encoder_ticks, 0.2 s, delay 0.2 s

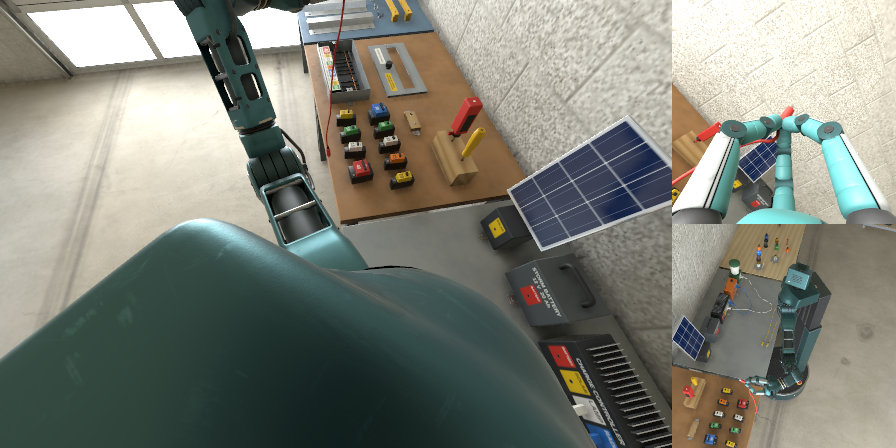R joints -67 63 82 -60 -85 91, 511 391 553, 85 -50 14, -50 -71 49, 2, tips 0 -11 152, 6 3 150, -8 5 152. Torso joints 646. Base. Head 41 64. Camera 76 41 720, 33 29 -90, 66 -75 0
1291,2769,2984,1361,1080,3089,2,0,-11,152,6,3,150,-8,5,152,646,0,0,2048,2519,2778

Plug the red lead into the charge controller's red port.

1300,2769,3009,1350,1061,3070,0,0,-6,150,4,3,149,-2,1,148,646,0,0,2048,2519,2778
